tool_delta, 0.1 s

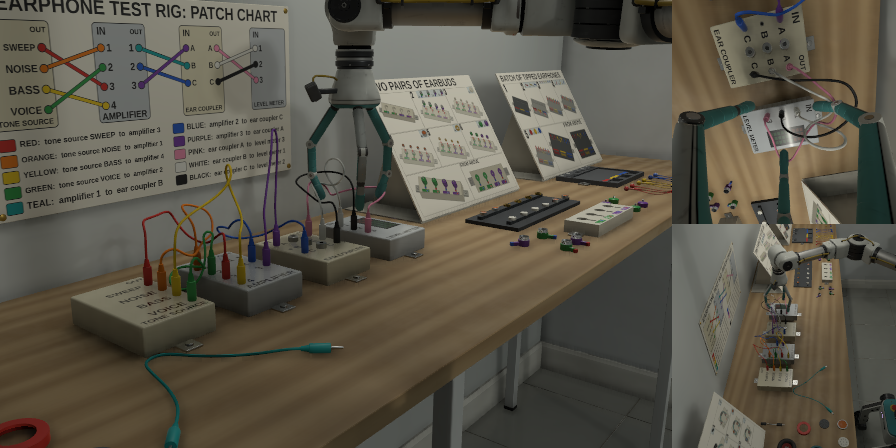R 28 227 1081, 0 100 0, -14 0 99, 99, tips 0 -56 199, 48 28 200, -48 28 200. Base. Camera 318, 0 25 97, 100 0 0

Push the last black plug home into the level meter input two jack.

R500500492500500500502t500500500i501503500m499500499 B500500500
